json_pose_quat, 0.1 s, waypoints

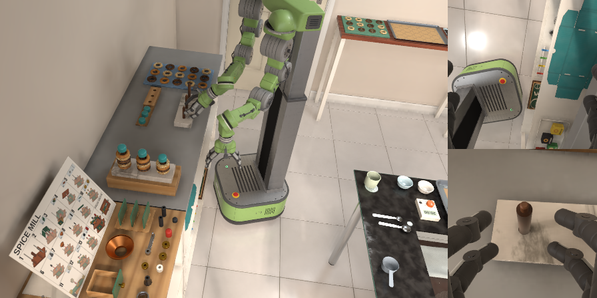R 444 71 84, 68 -16 -71, -23 -97 0, 59, tips 19 -36 147, 18 39 147, -18 34 147, -18 -34 147. L 350 458 70, 0 0 -100, 97 -23 0, 126, tips 18 74 147, 18 -74 147, -18 -74 147, -18 74 147. Base. Camera 702 1594 1311, -21 -69 -70, -97 23 7
{"right": {"position": [0.444, 0.071, 0.084], "rotation": [0.045, 0.918, -0.109, 0.378], "gripper": 0.059, "thumb": [0.019, -0.036, 0.147], "index": [0.018, 0.039, 0.147], "middle": [-0.018, 0.034, 0.147], "ring": [-0.018, -0.034, 0.147]}, "left": {"position": [0.350, 0.458, 0.070], "rotation": [0.000, 0.784, 0.621, -0.002], "gripper": 0.126, "thumb": [0.018, 0.074, 0.147], "index": [0.018, -0.074, 0.147], "middle": [-0.018, -0.074, 0.147], "ring": [-0.018, 0.074, 0.147]}, "base": [0.000, 0.000, 0.000]}

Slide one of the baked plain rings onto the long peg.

{"right": {"position": [0.442, 0.062, 0.124], "rotation": [0.043, 0.917, -0.152, 0.366], "gripper": 0.063, "thumb": [0.019, -0.039, 0.147], "index": [0.018, 0.040, 0.147], "middle": [-0.018, 0.038, 0.146], "ring": [-0.018, -0.038, 0.146]}, "left": {"position": [0.350, 0.457, 0.070], "rotation": [0.001, 0.783, 0.622, 0.002]}, "base": [0.000, -0.001, 0.000]}
